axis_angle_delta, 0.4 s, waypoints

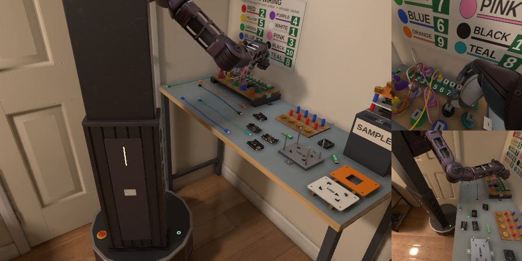R 326 -570 940, 47 26 -84, 54 -84 5, 12, tips 14 22 91, 15 57 92, 5 37 62, -8 34 54, -18 33 49. Base. Camera -1053 -221 1446, 85 -4 -53, -4 -100 1

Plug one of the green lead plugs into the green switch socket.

position: -6.0 8.4 5.5; rotation: -0.31 0.52 0.79 14.9; gripper: 1.1; thumb: 0.0 0.1 0.0; index: 0.0 0.0 0.0; middle: 0.0 0.0 -0.1; ring: 0.0 0.0 0.1; little: 0.0 0.0 0.1
base: 0.0 0.0 0.0
